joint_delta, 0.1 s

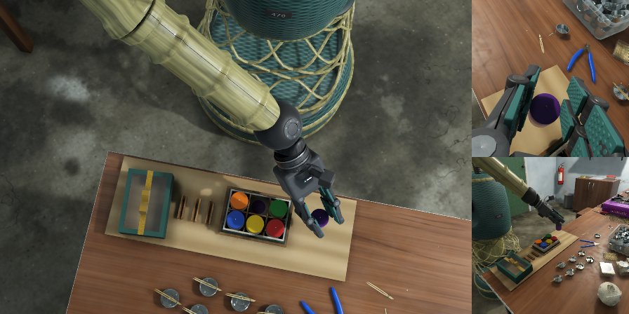R joints 143 13 46 126 47 23 105, 645 148 126, 54 51 -66, 69 -73 -1, 35. Torso joints 400. Camera 823 3 1236, -24 -4 -97, -16 99 0

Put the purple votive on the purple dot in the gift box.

R517553469538476489486496
